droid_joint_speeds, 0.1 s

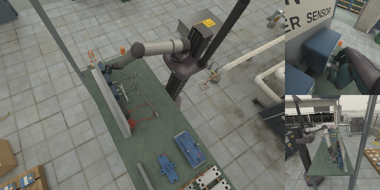R joints 10 79 -26 82 34 -13 48, 580 -339 42, 38 0 -92, 10 -99 4, 3, tips 18 34 107, 18 60 109, 7 46 63, -10 43 56, -22 42 51. Torso joints 891. Base. Camera 732 508 1227, -25 -35 -90, -87 50 5

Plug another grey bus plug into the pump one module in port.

[-0.04, 0.00, -0.04, -0.02, 0.04, 0.05, -0.01, 1.00, 0.000, 0.000, 0.000, 0.000, 0.000, 0.000, 0.000, 0.000, 0.000, 0.000, 0.000, 0.000, 0.000, 0.000, 0.000, 0.000, 0.000, 0.000, 0.00]
